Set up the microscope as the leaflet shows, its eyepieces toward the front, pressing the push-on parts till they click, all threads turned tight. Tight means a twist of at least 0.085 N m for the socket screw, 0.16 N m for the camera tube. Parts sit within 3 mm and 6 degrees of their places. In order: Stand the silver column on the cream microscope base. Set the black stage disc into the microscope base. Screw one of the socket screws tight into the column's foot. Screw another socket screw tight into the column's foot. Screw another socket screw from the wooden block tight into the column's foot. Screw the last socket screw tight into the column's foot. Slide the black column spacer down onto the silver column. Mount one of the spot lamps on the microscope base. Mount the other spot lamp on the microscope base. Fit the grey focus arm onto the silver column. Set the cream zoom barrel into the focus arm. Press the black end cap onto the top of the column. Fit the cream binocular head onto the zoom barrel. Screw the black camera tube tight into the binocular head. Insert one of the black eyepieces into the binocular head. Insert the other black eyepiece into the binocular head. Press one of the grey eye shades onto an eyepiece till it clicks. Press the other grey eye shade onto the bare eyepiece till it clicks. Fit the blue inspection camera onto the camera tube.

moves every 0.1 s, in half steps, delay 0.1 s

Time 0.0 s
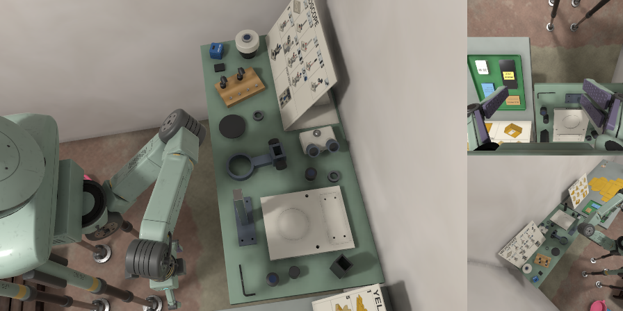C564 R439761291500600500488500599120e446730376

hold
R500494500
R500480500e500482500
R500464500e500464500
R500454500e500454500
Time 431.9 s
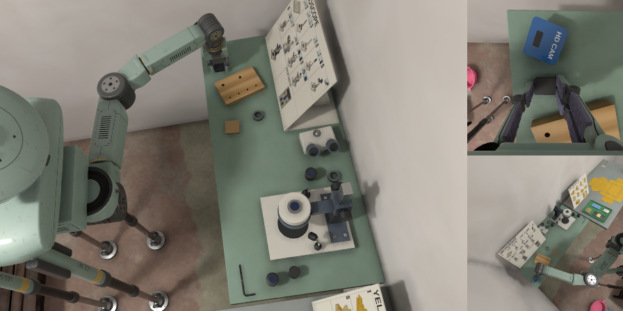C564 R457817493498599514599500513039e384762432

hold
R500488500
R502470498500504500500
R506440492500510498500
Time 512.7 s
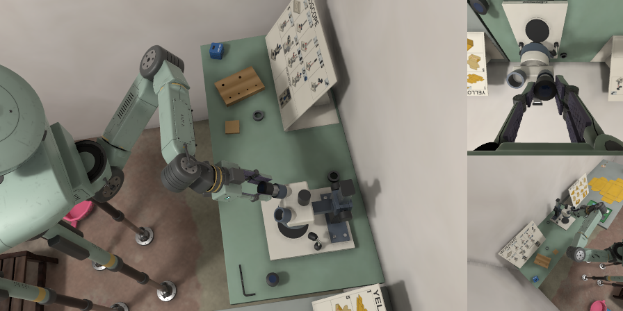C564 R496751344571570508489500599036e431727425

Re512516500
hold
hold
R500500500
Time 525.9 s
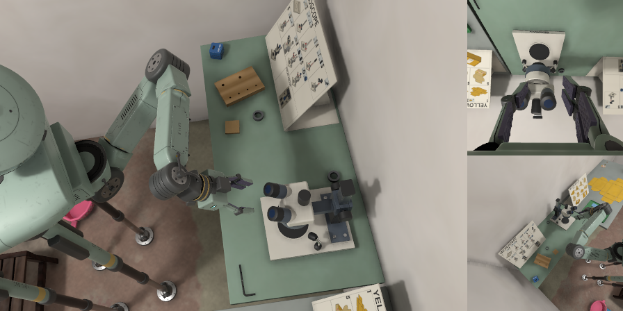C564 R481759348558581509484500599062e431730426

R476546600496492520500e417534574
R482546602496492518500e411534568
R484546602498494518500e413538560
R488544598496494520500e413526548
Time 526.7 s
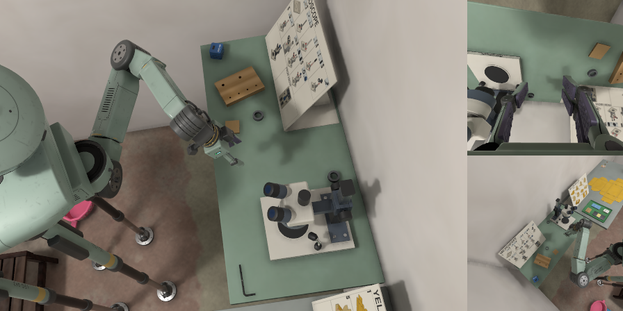C564 R476777387536593508476501597062e398746448

R502546602496492518500
R506546598496492516500
R510548598496494518500
R514548596496494518500
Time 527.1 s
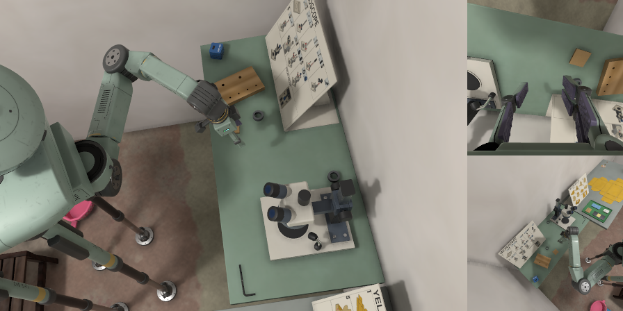C564 R477788410522597506471501596062e390754451

R518550598496494518500
R524550596496494516500
R530550589496494516500
R542554583496494516500
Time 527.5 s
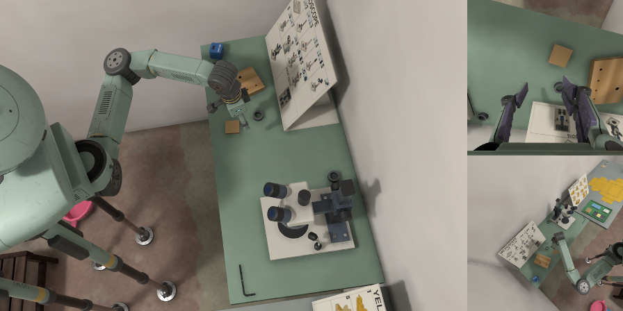C564 R482799429509600502467501594062e391758451

R551554575496494516500
R549544553496494514500
R541532531498496510500
R524516514
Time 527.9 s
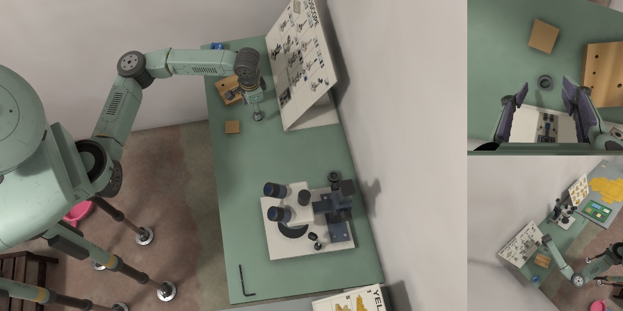C564 R490807439500600499464501593062e402760449

R510504504
hold
hold
hold
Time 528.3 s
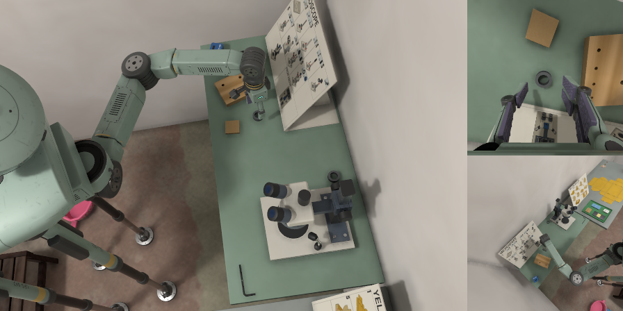C564 R492807439500600500464500593062e403760449

hold
R502512498
R504526496
R504542496
R502544496
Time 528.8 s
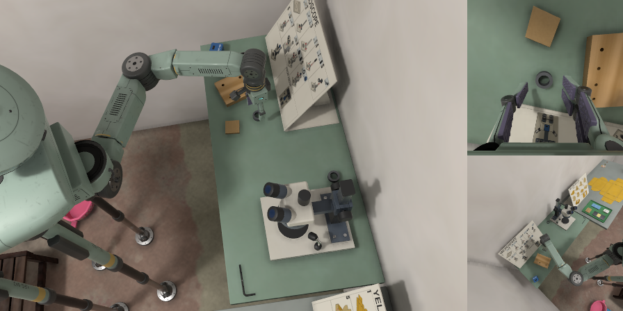C564 R492811439500600500464500593062e403762449

R500536498e498528500
R500522500e498522500
R500510500e500506500
hold
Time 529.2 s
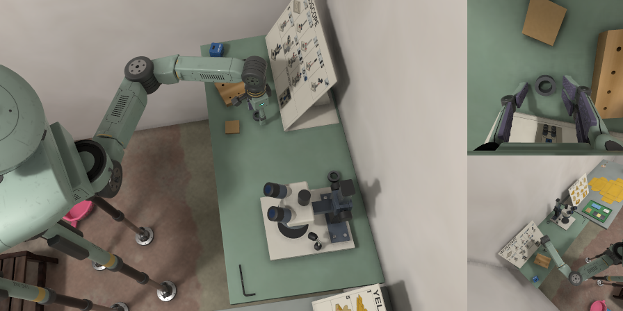C564 R492818439500600500464500593062e403766449

hold
R500500500500500500464
hold
hold
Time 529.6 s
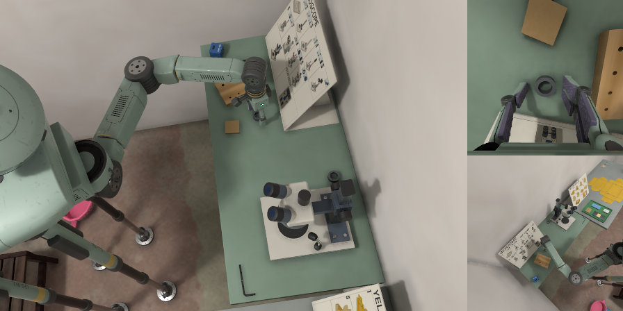C564 R492817439500600500464500593061e403766449

hold
hold
hold
hold
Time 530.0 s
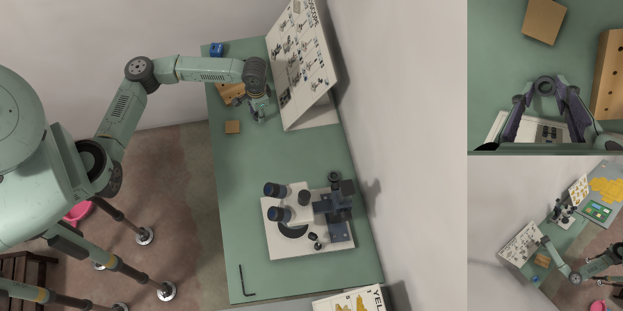C564 R492817439500600500464500593037e403766449

hold
hold
hold
hold
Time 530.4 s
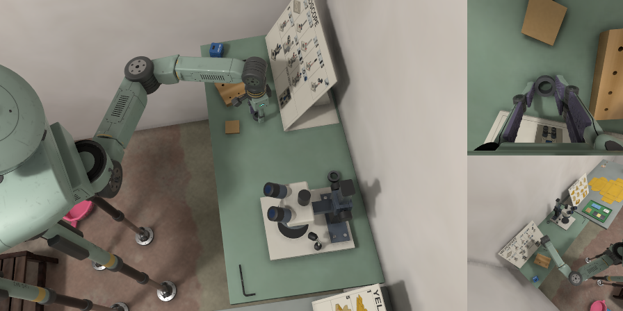C564 R492817439500600500464500593036e403766449

hold
R500486500
R500468498500500498500
R500438494502502492500
